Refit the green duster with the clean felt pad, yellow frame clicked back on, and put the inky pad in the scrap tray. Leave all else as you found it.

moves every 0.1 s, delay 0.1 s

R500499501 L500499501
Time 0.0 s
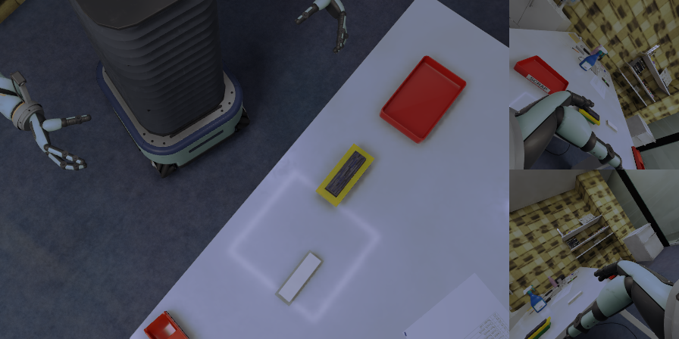C573 R414769346600510498499492400081t513490603i518589604m503590605e319746415 L533760402455499411415468543080t513510603i518411604m503411605e505771517

B503501502
R500498500 B512502506
B523505513
L504501496 B534507519
B543509524
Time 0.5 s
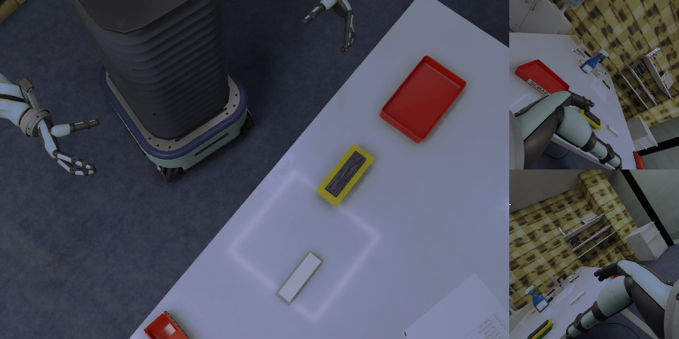C573 R421768341600509501502491400081t513490603i518589604m503590605e324746409 L539759401458499409414469541080t513510603i518411604m503411605e508771515

B551512528
B557513531
B561514533
R501499501 B562514535
B561514535
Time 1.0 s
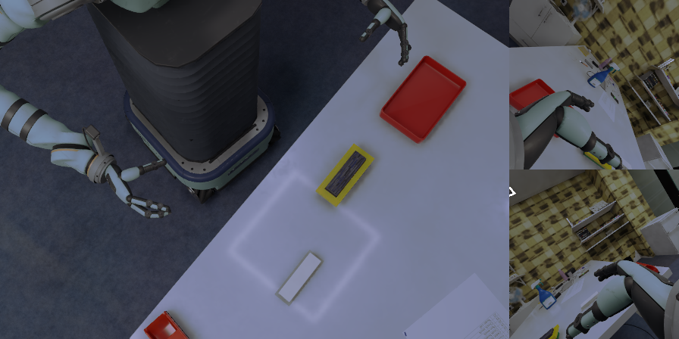C573 R460769320599510513514492401081t513490603i518589604m503590605e353746378 L570760393468499405410468530080t513510603i518411604m503411605e524771504

B558514532
B553512529
B546510526
B537508521
B527506515
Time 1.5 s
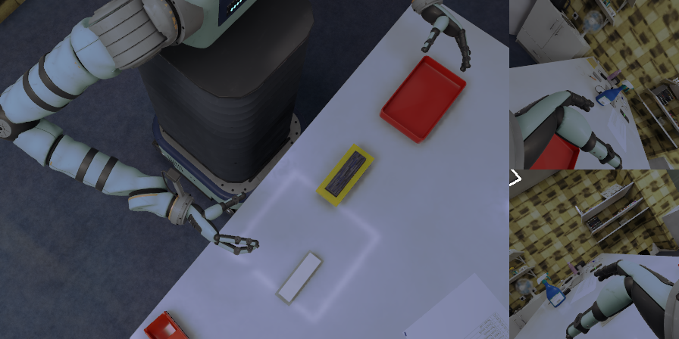C573 R499769304597510524525492404081t513490603i518589604m503590605e387745349 L600761389479499402407468520080t513510603i518411604m503411605e541771494

B516504509
hold
hold
hold
hold
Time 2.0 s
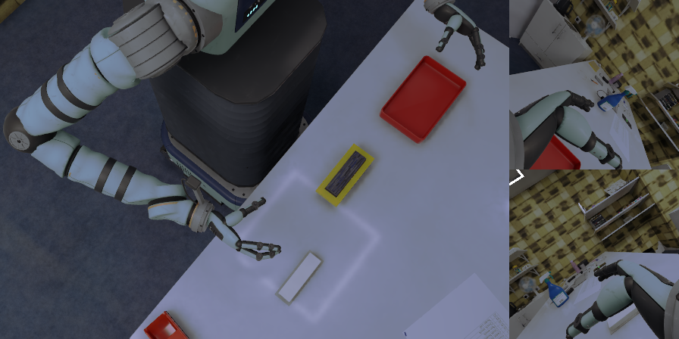C573 R506769303596510526527491404081t513490603i518589604m503590605e396745343 L605760390482499402407469518080t513510603i518411604m503411605e546771493

hold
hold
hold
hold
hold
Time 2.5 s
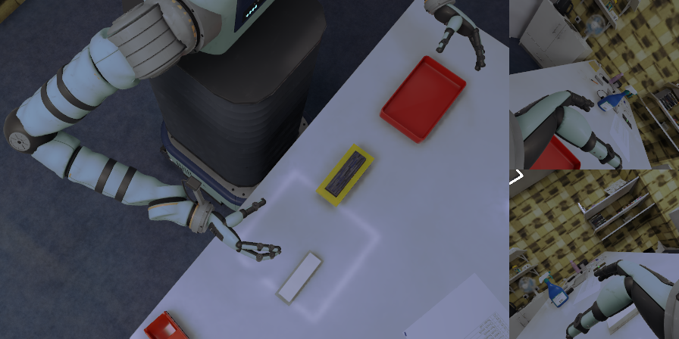C573 R507769302596510526527492404081t513490603i518589604m503590605e396746343 L605760389482499402407468518080t513510603i518411604m503411605e546771492

Rm500498500
Ri498500500m500483498
Ri496500500m500460486
Ri495500500m501452466
Rm502464461
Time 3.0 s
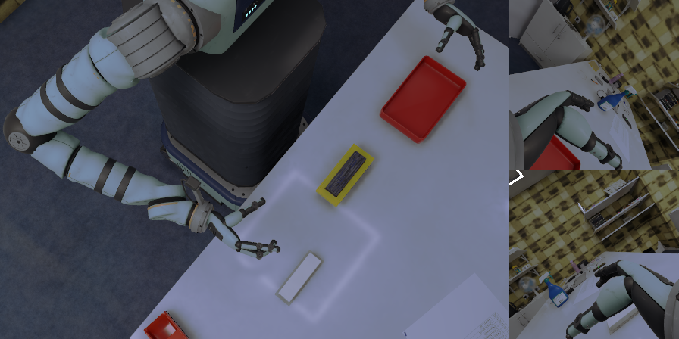C573 R506769302596510526527492404073t513490603i515589604m503562599e396746343 L605760389482499402407468518080t513510603i518411604m503411605e546771492

Rm502484470
hold
hold
R504500502499499501500t500501500i500499500 L495501496503502498500
R508501505498497502500t500504501i500495501 L488504490506504495500
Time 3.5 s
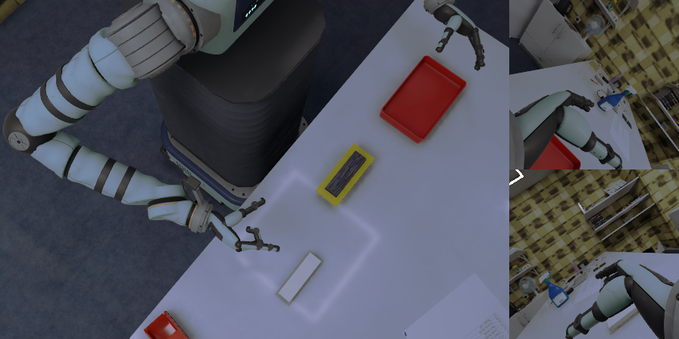C573 R507769302596510526527492404060t513490603i513587604m505536563e396746343 L605760389481500402407469518080t513510603i518411604m503411605e546771492

R511503507496495503500t500505501i500495501 L483507485508506493500
R514504508495494504500t500508501i500497500 L478509481510507491500
R517505509495493505500t500507501i500500499 L476510480511508491500
R518505511494492506500t500506500i500502498 L476510479512509491500
R519505511494492506500t500504500i500503498 L475510479512509490500
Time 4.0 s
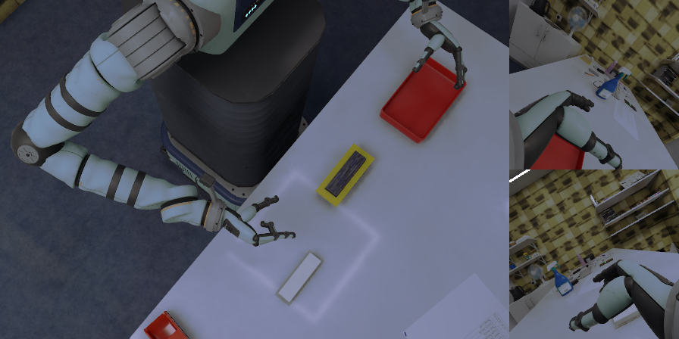C573 R514772307592519535538486409046t513498605i513578607m505536563e400747337 L593766379471521407405479525080t513510603i518411604m503411605e547773488

R519505511494492506500t500504500 L475510479512509490500
R519506512494491506500t500504500i500498499 L475510479512509490500
R520506512494491506500t500504500i500495500 L475510479512509490500
R520505512494492506500t500504500i500494500 L475510479512509490500
R519505512494492506500t500504500i500494500 L475510479512509490500
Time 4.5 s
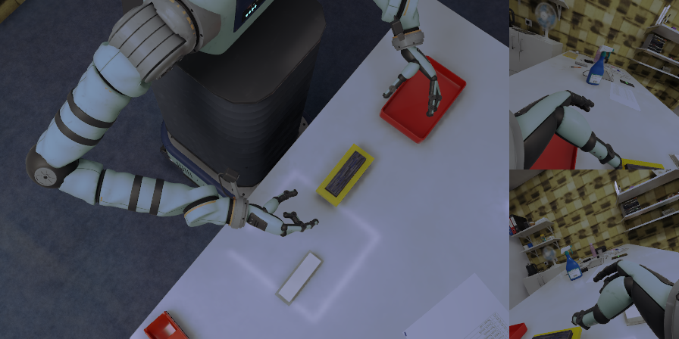C573 R525777314582534546554481418040t513504605i513576605m505536563e407749327 L579774368463548420408490537080t513510603i518411604m503411605e549776478

R519506513494492506500i500494500 L474510479512508490500
R519507514494492506500t500503500i500494500 L474510479512508490500
R519508516494492505500t500503500i500494500 L475510478511509491500
R519510517495493505500t500503500i500495500 L475511478511509491500
R518511517496494505500t500503500i500495500 L476512477511508491500e506500470
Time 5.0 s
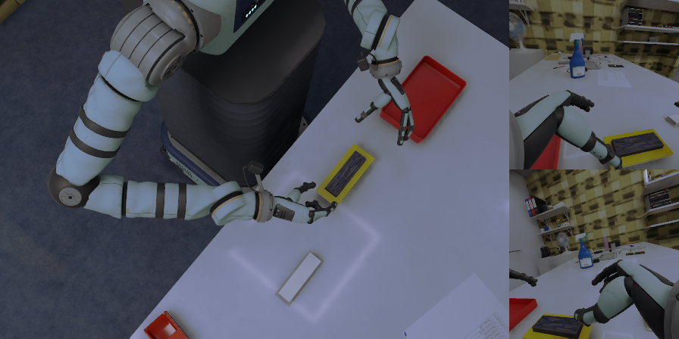C573 R536782321570547553567479429031t513508605i513568605m505536563e417751318 L565781355463571440414498550080t513510603i518411604m503411605e550779463

R516511517496495504500t500504500i500495500 L477514476511507491500e516496471
R514510517496495503500t500504500i500495500 L478515476510507492500e524493470
R513510515497496503500t500504500i500495500 L481516477509507493500e525491470
R510508512498497502500t500504500i500496500 L485514480507505494500e521490473
R506505509498498501500t500504500i500496500 L489510485505504496500e516490479
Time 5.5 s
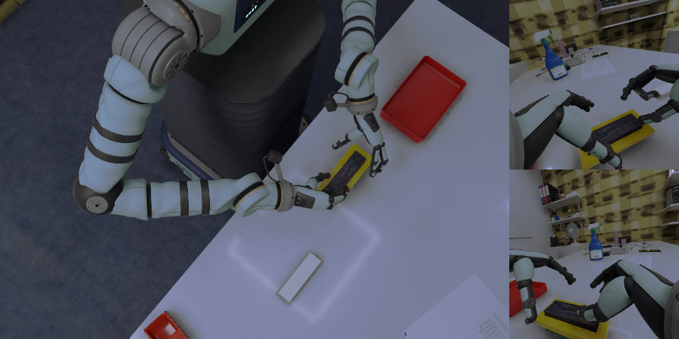C573 R544789330562555556575479437023t513513605i513561605m505536563e427756316 L554791342469586460421500561080t513510603i518411604m503411605e559777446

R502502506t500505500i500496500 L493504493e509494488
Rt500505500i500496500 L497500499
R500498502t500505500i500496500
Rt500505500i500496500
Rt500505500i500496500
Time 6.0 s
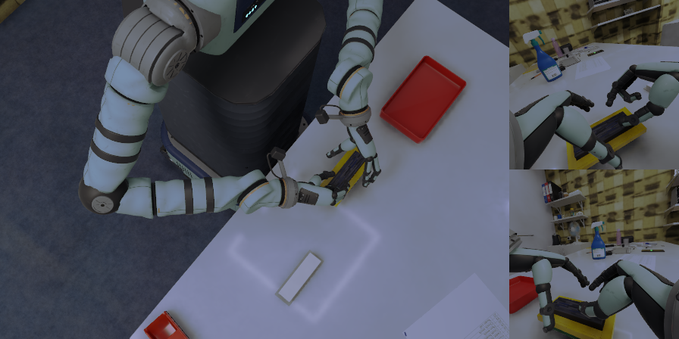C573 R545791331561556556576479438013t513520605i513555605m506536563e429758317 L551793339470588464423500563080t513510603i518411604m503411605e563774441

Rt500505500i500495500
Rt499505500i500495500
Rt499505500i500495500
Rt499505500
Rt500505500
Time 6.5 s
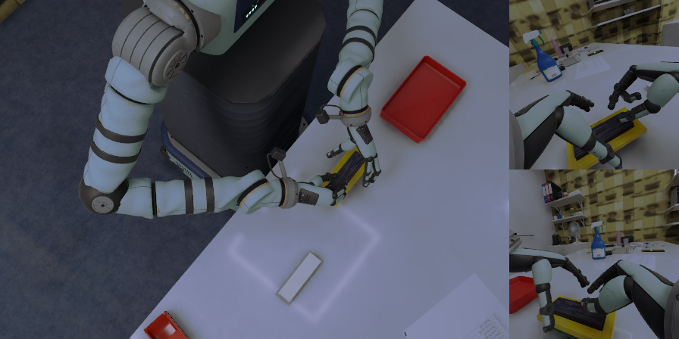C573 R545791331561556556576479438003t512527605i513549606m506536563e429758317 L551793339470588464423500563080t513510603i518411604m503411605e563774441

Rt501506498i501494498m500500499
Rt502516494i503484493m500500498
Rt500501500i500501500m499500500 L500498502
R500497502 L500497502
Ri499505502m500500501
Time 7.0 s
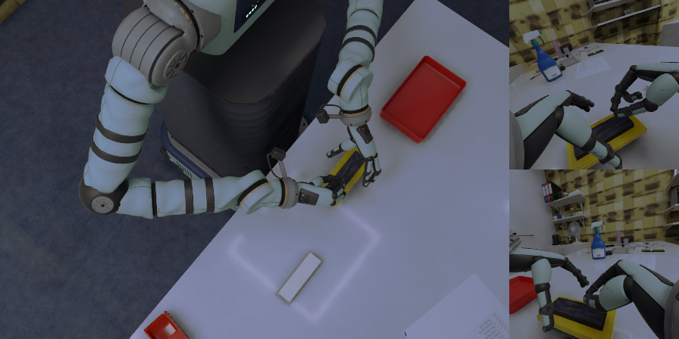C573 R545791331561556556576479438000t513533604i514544604m505536562e429758317 L551793339470588464423500563080t513510603i518411604m503411605e563774441

hold
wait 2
R502501503 L500502500503500497500t500495501i500505501m500505500
R504504506 L499506499506500494500
R506505509 L497509498508500493500t500496501i500505501m500505500
R507507510 L497512498509500492500t500494500i500505500m500505500
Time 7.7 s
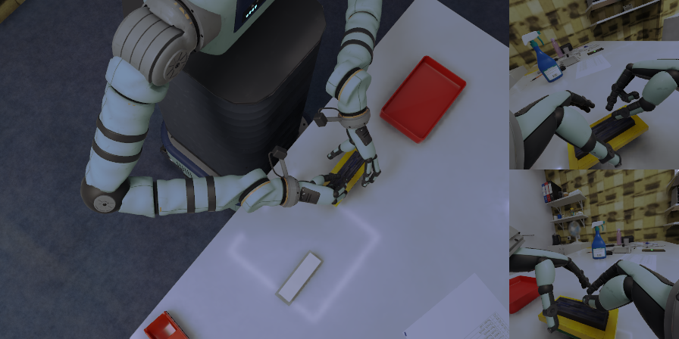C573 R546791333561556556576479438000t513531604i513547606m505536563e430759318 L551795339474591468423500563080t513507604i518415605m503414605e562774439

R506508509500500501500 L498514498507500494500i500505500m500505500
R505508507 L499515500504500497500t500495500i500504500m500505500
R503507505 L499509501t500495500i500504500m500505500
R501505503 Lt500494500i500504500m500505500
R500502502 Li500504500m500505500
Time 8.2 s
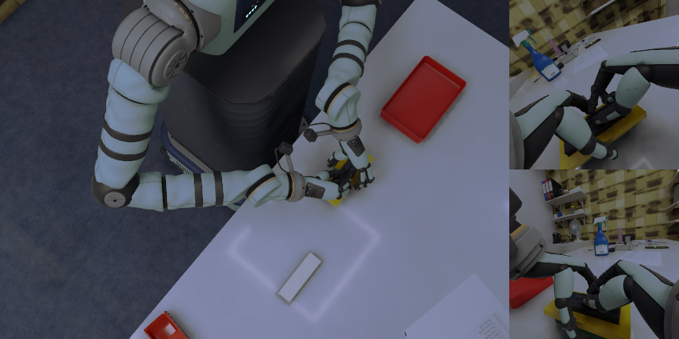C573 R549796336561556556576480438000t513531604i513547606m505536563e433764322 L551803338482596478423500563066t513500604i518421605m504421605e559774434

R500501501500500500500 Lt500495500i500504500m500505500
L501499501t500495500i500504500m500505500
R500499501t498499500 Lt500495500i500504500m500502500
Lt500492500i500505500m500502500
Lt501471496i500517499m500509499
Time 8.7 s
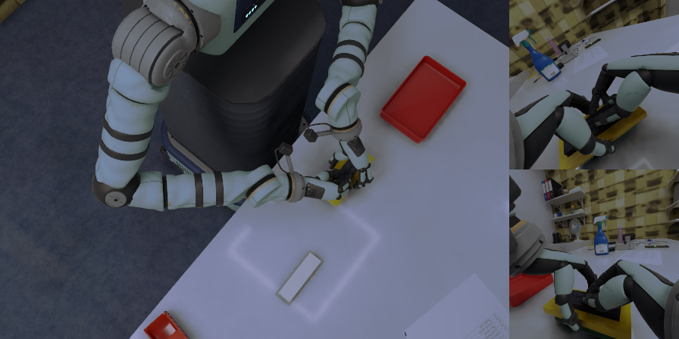C573 R549797336561556556576480438000t514532604i513547606m505536563e433764322 L551803338482596478423500563054t513494604i518427605m504426605e559774434

Rt497498501 Lt504454486i499530495m500516497
Lt505450481i499534492m500519496
Rt497498501 Lt505449479i499535491m500520495
Rt497498500
Rt496497500
R500501501 Li499535490
R500503501 L500499501
R500504501
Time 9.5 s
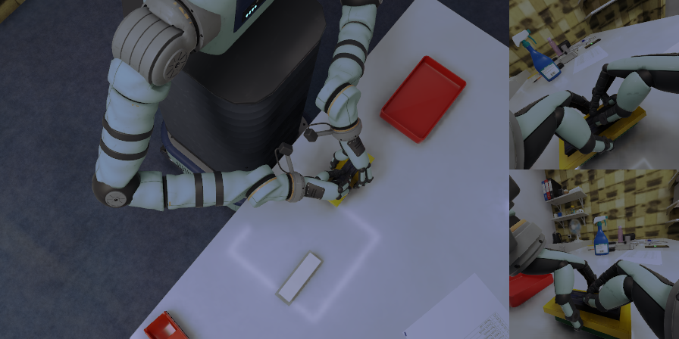C573 R549797336561556556576480438000t514533604i513547606m505536563e433764322 L551803338482596478423500563051t513491605i516428605m503427605e559774434

R500505501
R500506501t494496501 L500496501
R501506502t492495501 L500493501e503499499
R501506502t491494501 L500491501
R500507501t490494501 L500489501
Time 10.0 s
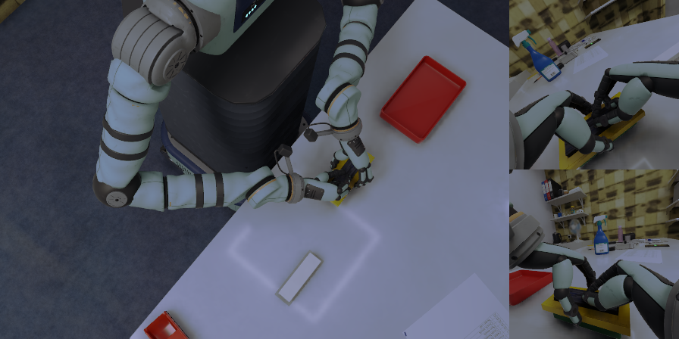C573 R549799336561555556576479438000t517534604i514547606m505536563e434764322 L551802338482596478423500563051t513491605i515428605m502427605e560774434

Rt489493501 L499492501
Rt487492501
Rt486492501
Rt485491501 Lt504450479
Rt484491501
Rt483490501
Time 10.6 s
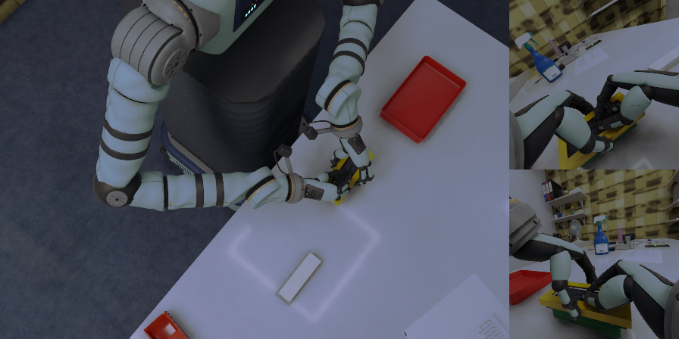C573 R549799336562555556576479438000t517534604i514547606m505536563e434764322 L550800338482596478423500563051t513491605i515428605m502428605e560774434

hold
Rt481489500i499499499
L501498500t503450479
Rt480488500
R500506501t479488500
Rt486493500i500498499 L501499500
Rt494505498i501491497m500500498
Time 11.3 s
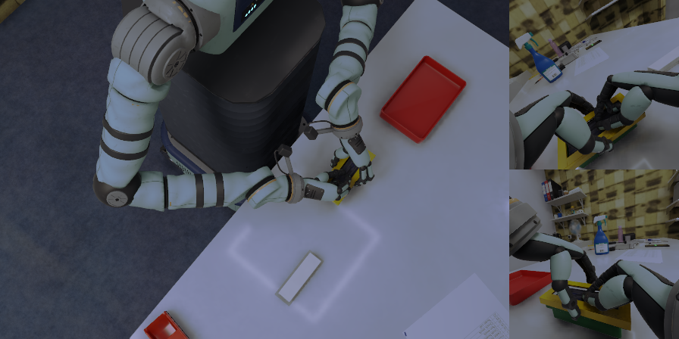C573 R549799336561555556576479438000t517534604i514547605m505536563e434764322 L550800338482596478423500563051t512491605i515428605m502428605e560774434

Rt497514494i503484493m500500497
R500500501t497510496i502488495m500500498 Lt503455484i502531494m502517497
R500489501t497492501i500505500 Lt501462489i503526496m502514498
R500479501t497474503i499523502m500500502 L500496501499500500500t500470493i502520498m501511499
R499475501t497469502i498529502 L499490502498500499500t501477496i501515499m500509499
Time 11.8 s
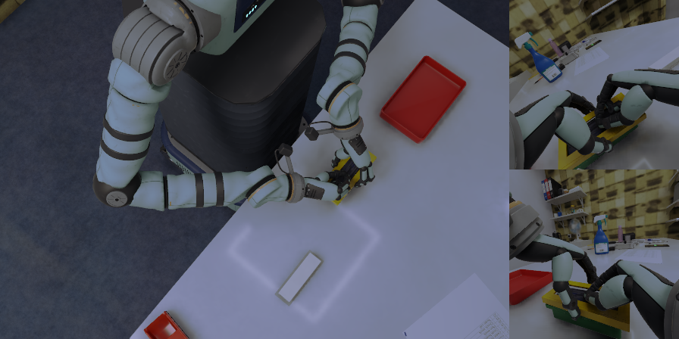C573 R549798336561556556576480438000t515536603i514545604m505536560e433764322 L551800338482596478423500563051t510492605i518428605m504427605e560774433

R500481502501500501500i499524501 L500487504498500498500t503480497i499512499m499508499
R501490503501500504500 L501486505498500499500t504482498i499511499
R502496502502500506500t500493499i500508499 L508489512t504484499i499510500
R503498501503499507500t500495499i499508499 L517493522t504485499i500510500m500508499e512501522
R504498502503499507500t500498500i499506499 L524496532499500500500t503485499i500509500m500507499e518500533
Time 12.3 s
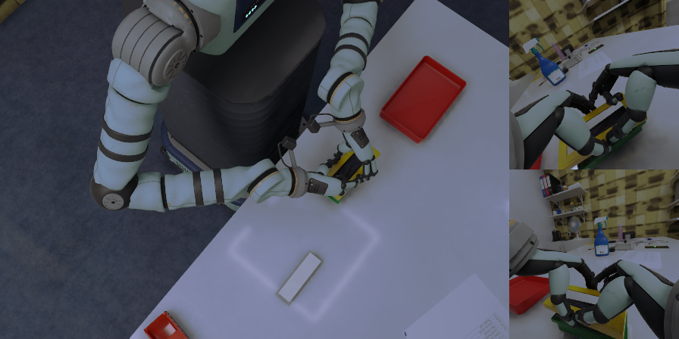C573 R549790337558558557577485438035t512506605i513570606m505536562e433762320 L553794340483595475423503563053t510493604i518428605m504427606e560774436

R503498503503500507500i500501500 L529497539t502485499m500506499e520498541
R502498503502500507500t500501500i500499500 L527494541496500503500t502486499i499508499e520495547
R501497502502500507500i500498500e508493489 L521489538492500508500m499505499
R500498502501500505500 L515486533489500511500i500507499
R500498501 L510486527487501511500
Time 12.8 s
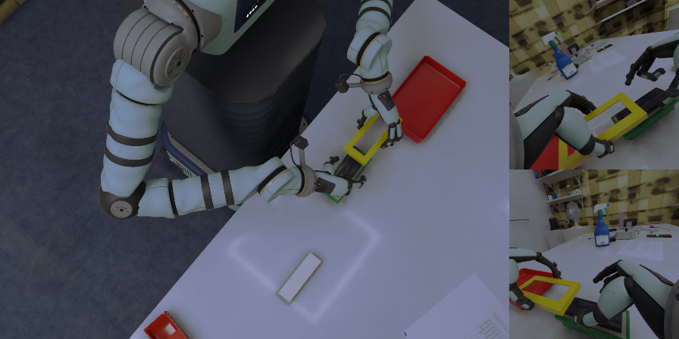C573 R551790337549562561578499438038t512505604i513574605m505536562e438760314 L566791360478592468422503563053t512494604i518428605m503427605e571772460

L507486524487501512500t501487499i500507500
L506485523487500512500m500505500
L506486523487500512500
L506487522488500511500
L505488518489500510500
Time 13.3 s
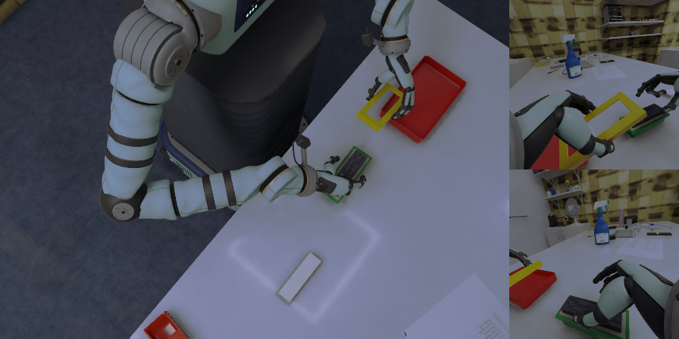C573 R551790337548563561578500438037t512505604i512574605m505536562e438759314 L570783373458574448423501563053t512493604i518427605m503427605e573764484

L503491514492500508500
L502494509495500504500
hold
hold
hold
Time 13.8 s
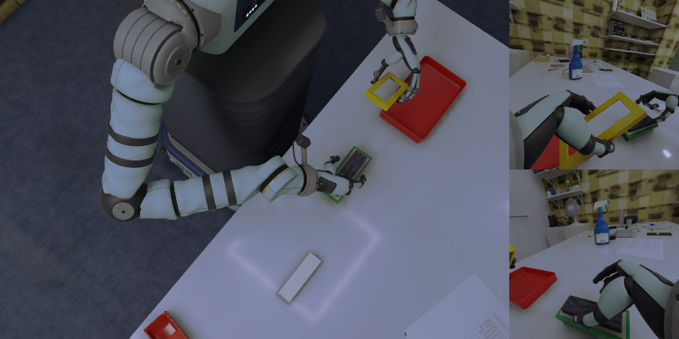C573 R551790338548563561578500438037t512505604i512574605m505536562e438759314 L572779379451562439422500563053t512493604i518427605m503427605e573758495

hold
R499499501
L498499501
hold
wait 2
R500503500t500505500i500494500
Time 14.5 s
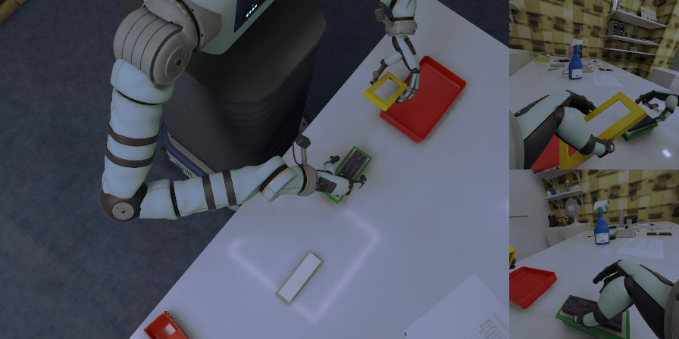C573 R551790338548563561578500438037t512505604i512574605m505536562e438759314 L571779379451562439422500563053t512493604i518427605m503427605e573758495

R500508500501499500500
R500511500i500494500
R500513500t500504500i500495500
R500514501t500504500i500495500
R500513501t500504500i500495500
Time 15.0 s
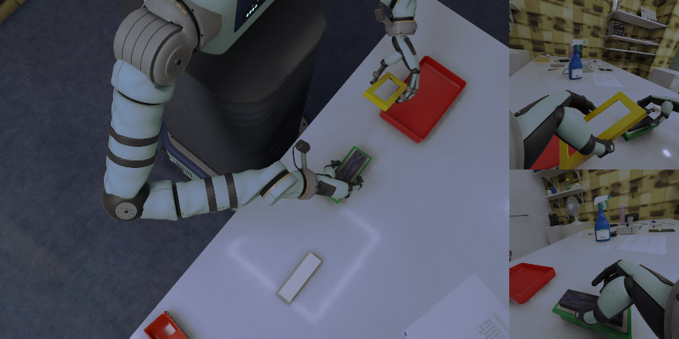C573 R551796338548563562579501439028t512511604i513566605m505536562e439760314 L571779379451562439422500563053t512493604i518427605m503427605e573758495

R499509500t500504500i500495500
R499506500t500504500i500495500
Rt500504500i500496500
Rt500504500i500496500
Rt500504500i500496500
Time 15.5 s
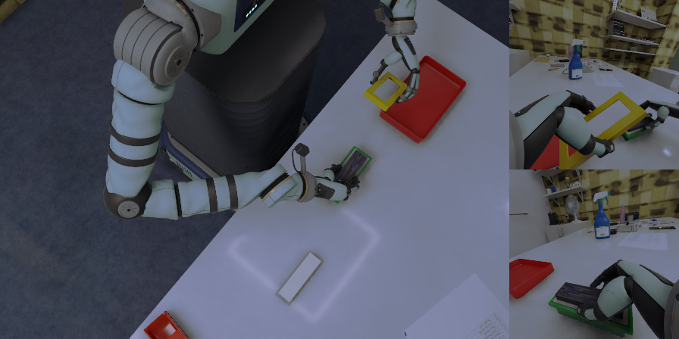C573 R551800337548563562579501438019t513516604i513560605m505536562e440761315 L571779379451562439422500563053t512493604i518427605m503427605e573758495

R500500500500499499500t500504500i500496500
Rt500502500i500498500
R499499501500500500500t501506499i501494499m500500499
Rt501511497i502490497m500500497
Rt501510498
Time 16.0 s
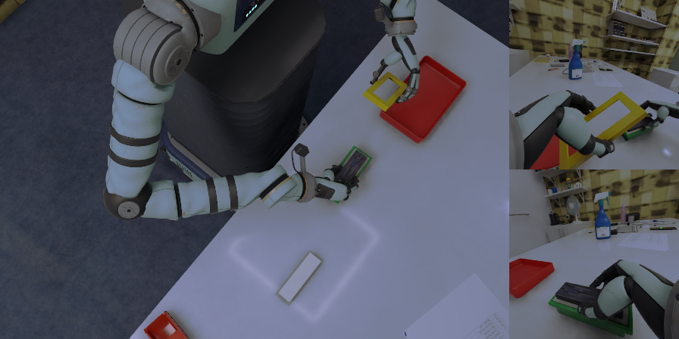C573 R551800338547563562579500439016t513518605i513558605m505536561e440761315 L571779379451562439422500563053t512493604i518427605m503427605e573758495

Ri501491498m500500497 L500499502
R499493500m500500497 L506499510499500501500
R500486501 L514498521
R504479506t500506499i500495499m500500497 L521498532
R510474511t500505499i500496499 L527499540499500501500
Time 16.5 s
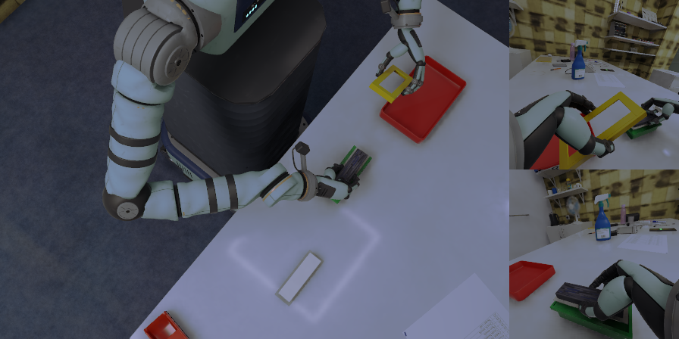C573 R552796338547563562579500439014t513520604i513556605m505537557e440760315 L576779385450561439422500563053t513493604i518427605m503427605e575753499

R520478521m500501498 L530500543t502487499i499508500m501505499
R529487530 L530500543498501501500
R533493533 L530499542
R534497534i501495499 L532498543499499501500e521430494
R534498535t500506499i501494499 L531497543499499501500
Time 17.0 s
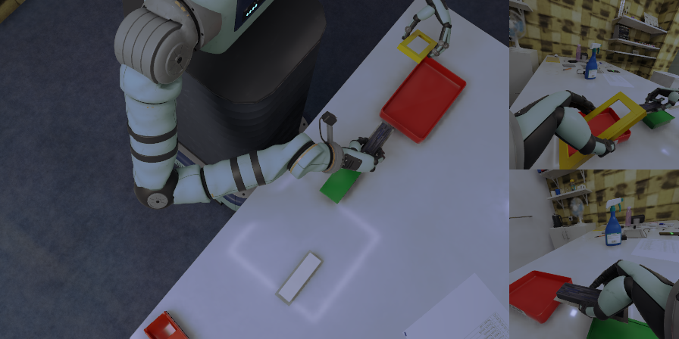C573 R566789352547563562579500439014t513520604i513556605m505537555e452768322 L593779409449559437423500564053t514493604i517427605m504427605e586716510

R533498535t500507499i501492498m500500499 L526497540499500501500
R532498535t500508499i501491498e538507525 L519498532499500501500
R532498535t501510498i501490497 L513499522499501501500
R533499534t501511498m500500499 L506499510
R532500532 L501499502
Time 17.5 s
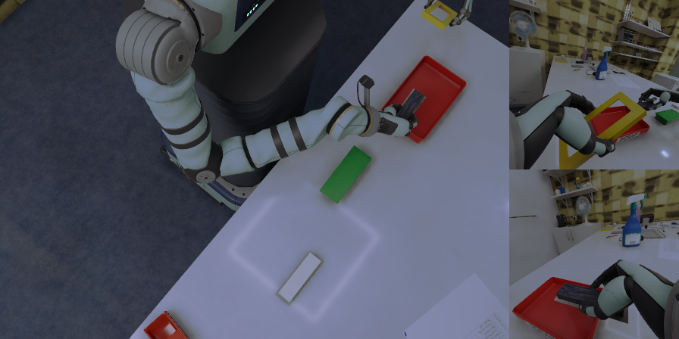C573 R585789372547563562579500439013t513520604i513555605m505537554e473775337 L605779427448557436423500564053t514493604i517427605m504427605e588699509

R528506529t501512497i502489497 L499498499
R523513525 Lt499487499
R516515517
R510514510
R504508504
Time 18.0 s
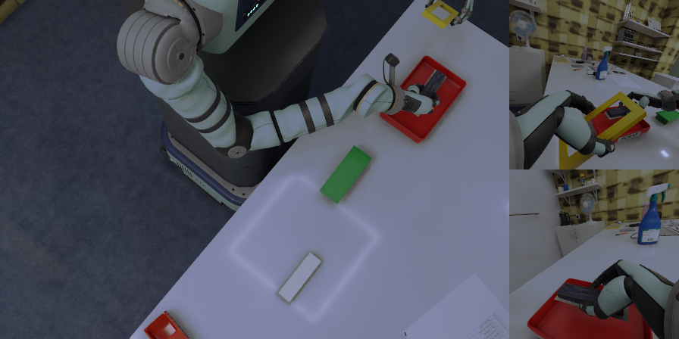C573 R599795385547563562579500439011t513522604i513554605m506537553e488774350 L605779427448557436423500564053t513493604i517427605m504427605e588699509

Rt501509498i501491498
Rt500505499i500495499
R498498500t500503499i500496499m500500501
hold
Ri501495499m500500502
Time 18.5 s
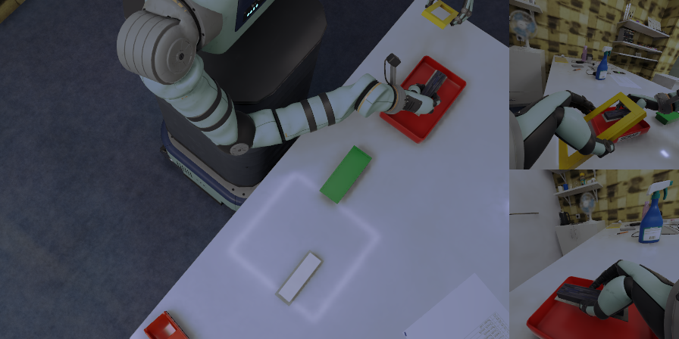C573 R600796386547563562579500439012t513521604i513555605m506537553e489774352 L605779427448557436423500564053t513493604i517427605m504427605e588699509

hold
hold
L498498499
R498498498
hold
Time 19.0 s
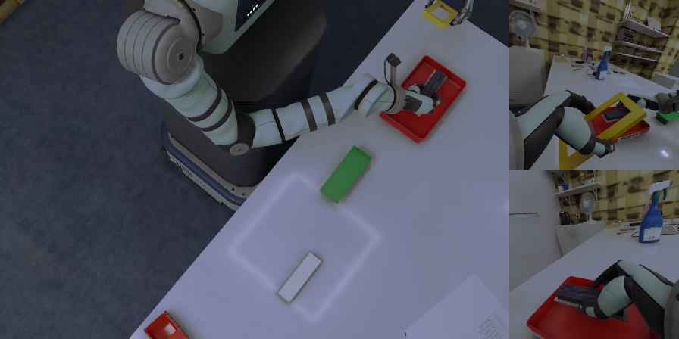C573 R600796386547563562579500439013t513520604i513555605m506537555e489774352 L605779427448557437423500564053t513493604i517427605m504427605e588699509

hold
R499499500
hold
R499502501501500501500e503498496
R498509501501502502500e504497496
R498515501501503502500e503498499
R499517500e502500502
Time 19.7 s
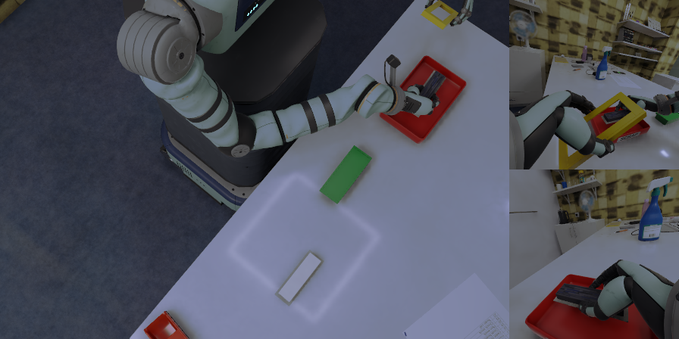C573 R599799386547563562578502438013t513520604i513555605m506537555e489773351 L605779426448557436423500564053t513493604i517427605m504427605e588699509

R499514500500501501500e502501503
R498510500
R499505500
R499501500
hold
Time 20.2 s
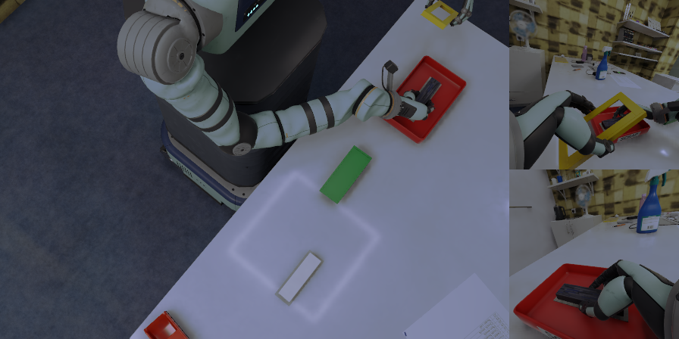C573 R599806386547563561577504436013t513520604i513555605m506537555e490774352 L605779426448557436423500564053t513493604i517427605m504427605e588699509

hold
R499499500t501504500i501496499
Rt500501500i500499500e503497495
Rt500499500i500501500
Ri500502500e503498494
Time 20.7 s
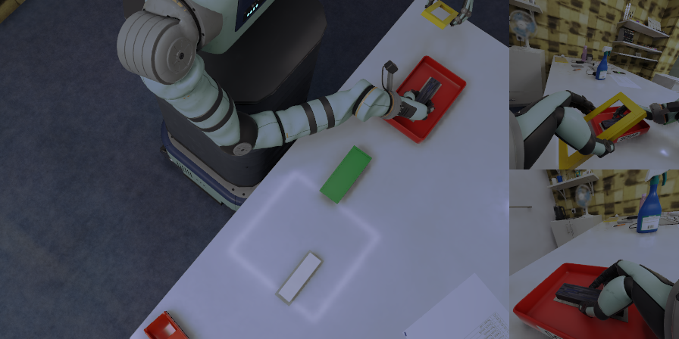C573 R599806386547563561577504436014t513520604i513555605m506537555e490773351 L605779427448557436423500564053t513493604i517427605m504427605e588699509

R499493499t500498500i500502500
R499487499t500498500i500503500 L498498498
R498480499t500494500i500507500m500500501 L494498493
R496473497t500490500i500512500m500499504 L489498487
R490466489m500500505 L484498480501499499500
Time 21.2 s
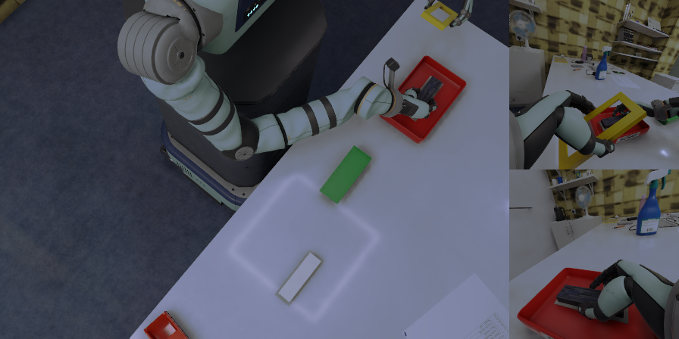C573 R599802386547563561577504436019t512517604i513560605m506537555e490773348 L604779425447557436423500564053t513493604i517427605m504427605e588699509

R484464480t501495500m500500505e489498477 L480498473
R477475470500499499500m500500504e481498470 L477498469501500499500
R472488462e472498467 L476498467
R469496459500500499500e468496466 L475498466501500499500t502487499i500508500
R468498458 L475498467
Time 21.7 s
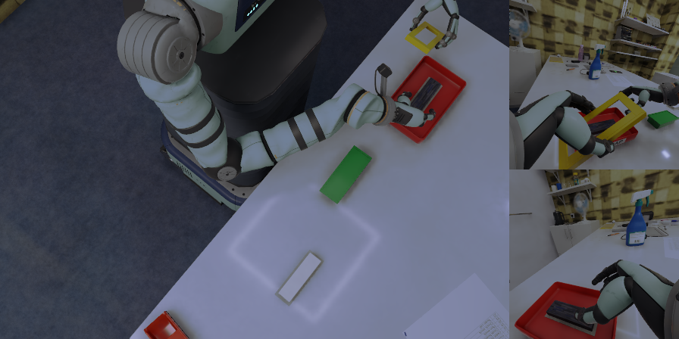C573 R590788373547563561577503437032t513509604i513570605m506537562e481772336 L594779410448558437423500563053t513493604i517427605m504427605e588710509

R468499458501500499500 L476498469501500499500
R469499458 L477498468
R469499457 L477498467501500499500
R469499458500500499500e466477468 L477499467501500499500
R469499458 L478499470501500499500
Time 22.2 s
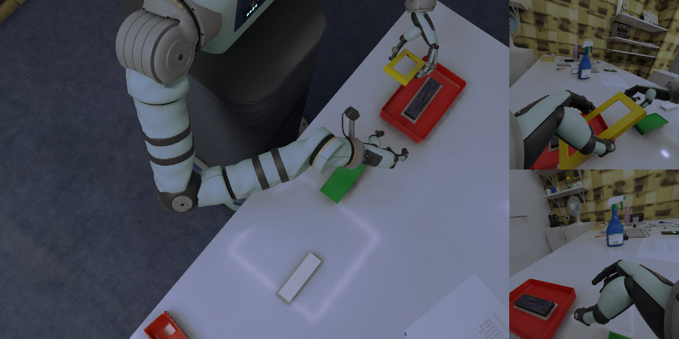C573 R573788349548562561577503437032t513509604i513570605m506537562e462766318 L581779392449560438423500563053t514493604i517427605m504427605e577743506

R469499458 L480498474501500499500t499487499
R469499459500499499500 L485498481
R469499459 L489498487500500499500
R469499459 L494499493
R470499460
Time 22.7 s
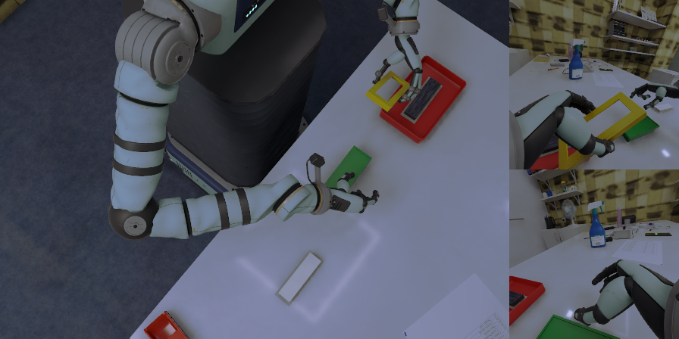C573 R556788326549562562578501437032t513509604i513570605m506537562e444749303 L572779379450561439423500563053t513493604i517427605m504427605e571759494

R470499460500500499500
R470499459
R470499458e509439479
R470499458500500499500e510451486 L500498501
R470502462
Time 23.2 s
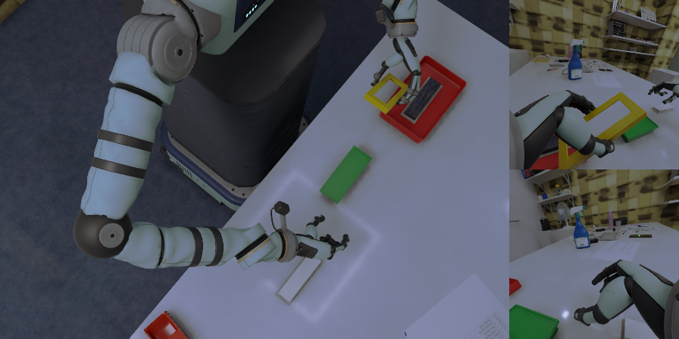C573 R539788302550561561577500437032t513509604i513570605m506537562e440720291 L572779378450562439423500563053t513493604i517427605m504427605e571760493

R472509465
R477517472
R483524479
R489524486
R494519492500500500500
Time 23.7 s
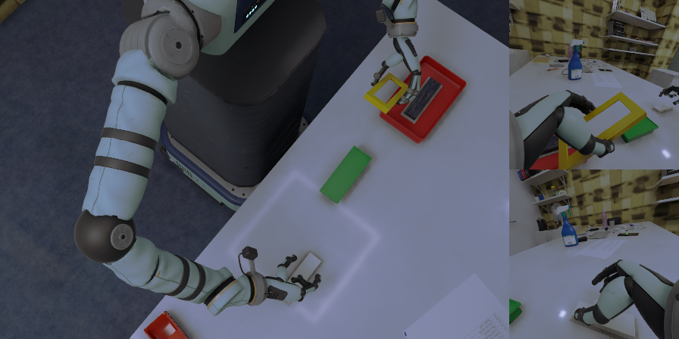C573 R525796284550560562578500437032t513509604i513570605m506537562e443714289 L572779378450561439423500563053t513493604i517427605m504427605e571760493

R497510497
hold
hold
hold
R500499501
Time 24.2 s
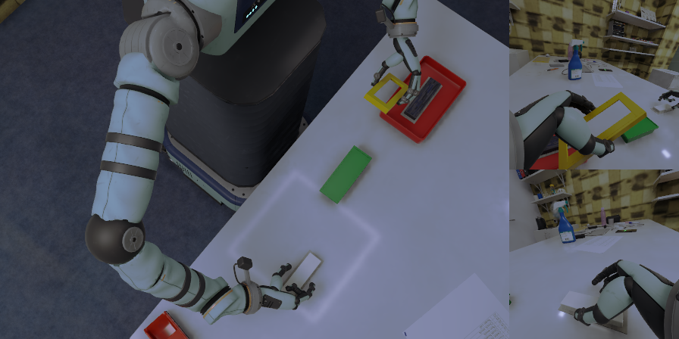C573 R524801281550560562578500437032t513509604i513570605m506537562e445718289 L572779378450561439423500563053t513493604i517427605m504427605e571760493

hold
hold
Lt501487499
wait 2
L500499502
R500498502 L500499503
L500499502
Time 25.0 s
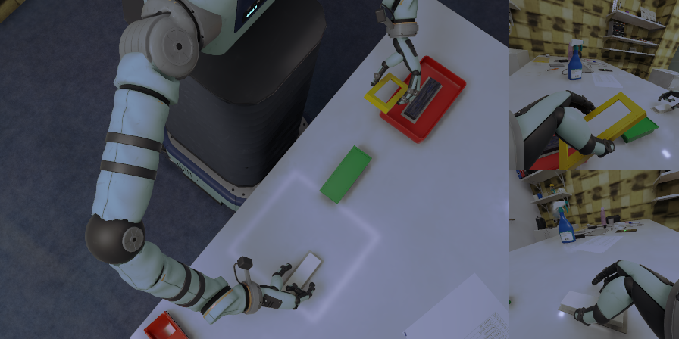C573 R524801281550560562578500437032t513509604i513570605m506537562e445719289 L572779378450561439423500563053t513493604i517427605m504427605e571760494

hold
hold
R500503501t500504500i500498500
R501507501t500506500i500495500
R501509501500501501500
